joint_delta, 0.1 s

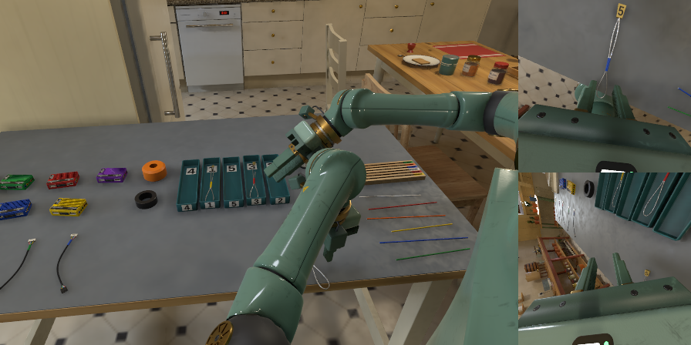R joints 26 71 -26 119 96 -50 64, 493 -271 139, 53 56 -63, -11 -69 -71, 30. L joints 60 -22 -76 76 90 -128 96, 342 -191 46, 5 -4 -100, -59 -81 0, 30. Torso joints 309. Camera 191 228 556, 46 -67 -58, -83 -56 -2

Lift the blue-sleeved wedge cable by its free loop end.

R500500500500499500501500 L482499492476455540465500
